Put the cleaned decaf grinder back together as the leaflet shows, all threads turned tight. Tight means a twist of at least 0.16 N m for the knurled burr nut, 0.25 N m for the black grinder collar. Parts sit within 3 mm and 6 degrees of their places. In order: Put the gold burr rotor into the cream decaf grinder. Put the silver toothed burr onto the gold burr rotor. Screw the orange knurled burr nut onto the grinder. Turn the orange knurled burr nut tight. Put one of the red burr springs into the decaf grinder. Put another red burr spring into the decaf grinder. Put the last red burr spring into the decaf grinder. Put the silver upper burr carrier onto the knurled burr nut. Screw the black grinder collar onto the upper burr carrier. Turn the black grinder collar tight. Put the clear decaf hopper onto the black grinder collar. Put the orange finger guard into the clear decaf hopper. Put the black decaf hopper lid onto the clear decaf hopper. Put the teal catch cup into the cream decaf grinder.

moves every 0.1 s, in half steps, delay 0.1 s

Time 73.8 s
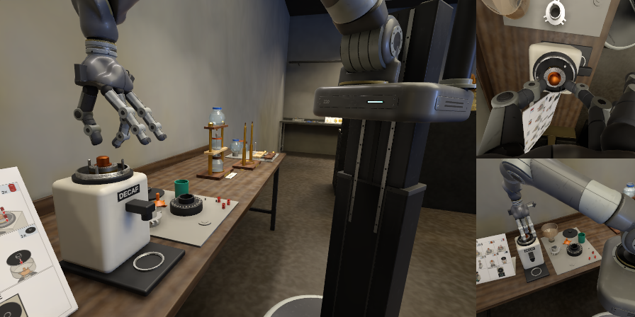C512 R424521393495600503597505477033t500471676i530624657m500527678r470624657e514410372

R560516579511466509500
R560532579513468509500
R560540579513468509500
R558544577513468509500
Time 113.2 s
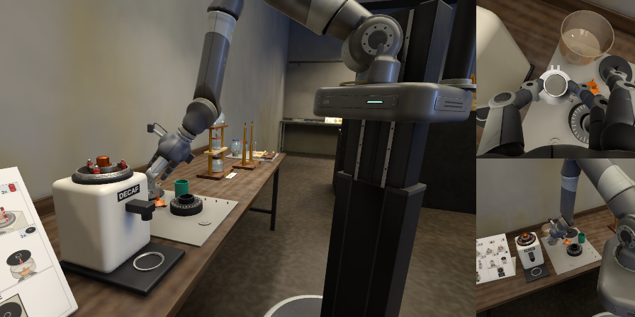C512 R431559433437578502500497600039t500467675i530595676m500530678r470595676e502410434

R495394465500518500500e556422410
R492398457502516500500e559432401
R490412453502516498500e556448410
R492434455500514498500e545466419
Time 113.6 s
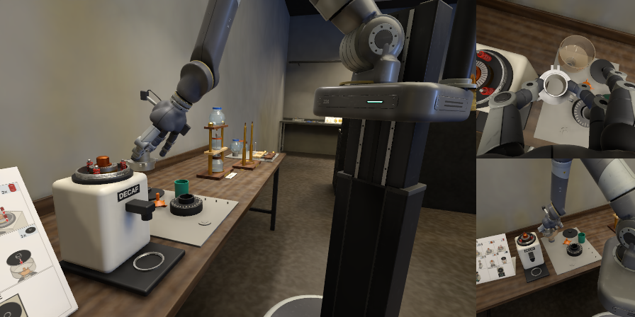C512 R429536426438578510513497599039t500467675i530595676m500530678r470595676e515392417

R491448459500510500500e537480419
R491454459500510500500
R492462457500510500500
R492470457502508500500
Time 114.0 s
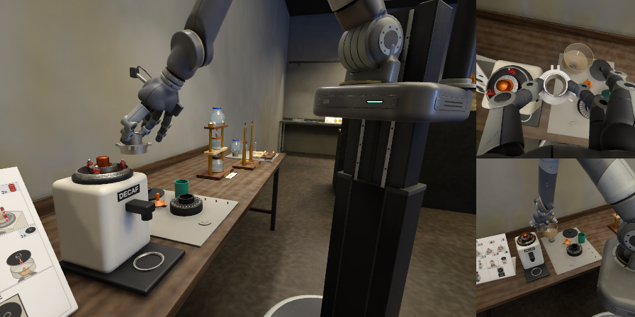C512 R428523417440578515522498598039t500467675i530595676m500530678r470595676e524387400

R492476457502508500500
R492478455502508500500
R490482451500508500500
R489490445500508502500
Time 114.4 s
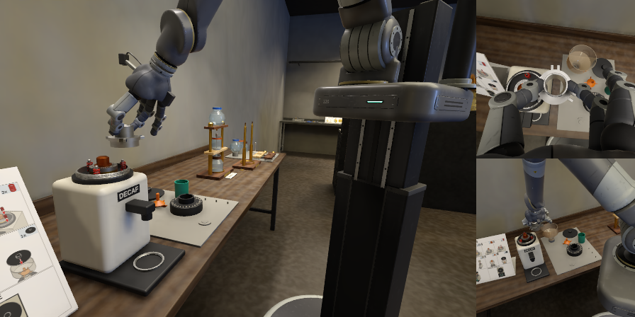C512 R426518407441579519528497596039t500467675i530595676m500530678r470595676e531389380

R487494439502510502500e533556392
R489500437502508500500e532560402
R491510441502504500500e520554429
R492520455
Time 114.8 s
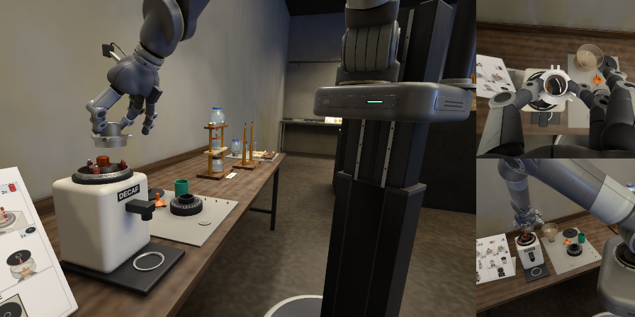C512 R423516394442578523534497594039t500467675i530595676m500530678r470595676e537400359

R494516477
R499506494
hold
hold
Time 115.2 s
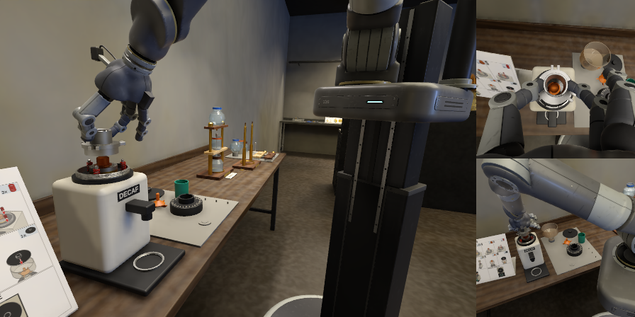C512 R422519388442578524534497594039t500467675i530595676m500530678r470595676e539406352

hold
hold
hold
hold
hold
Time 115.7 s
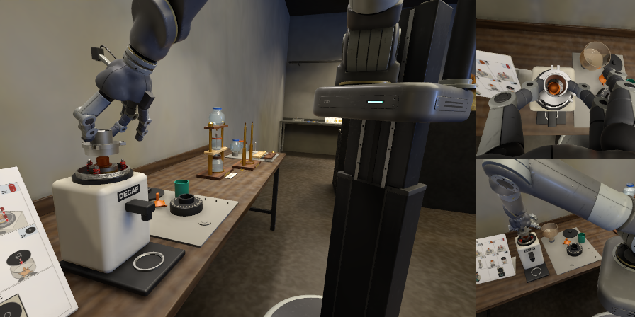C512 R422519388442578524534497594039t500467675i530595676m500530678r470595676e538405352

R500508500501500506500
R500518500503500512500
R502526498503500512500
R504526498503500508500
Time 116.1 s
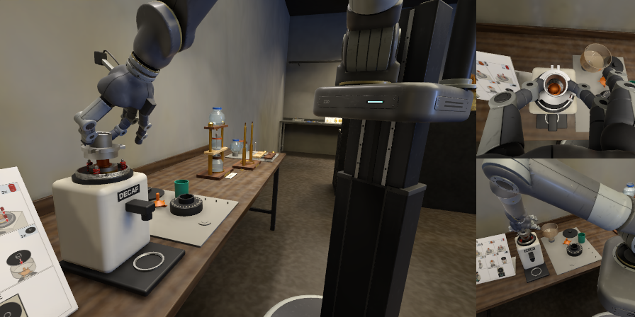C512 R422522388438574525534498594039t500467675i530595676m500530678r470595676e538406352

R504520500
R502512500
R500506500
R500502500
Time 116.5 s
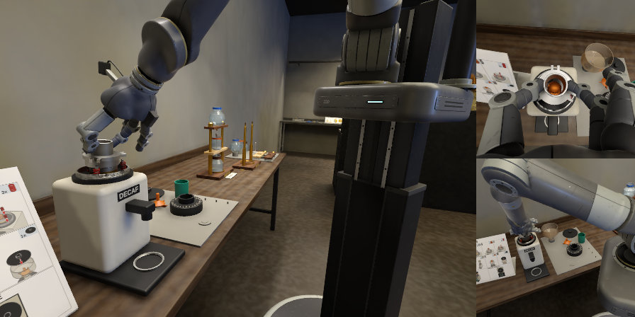C512 R422526388436573525534497594039t500467675i530595676m500530678r470595676e536408352

R504500500
R506500499
R504498498500498498500
R502498500498500496500
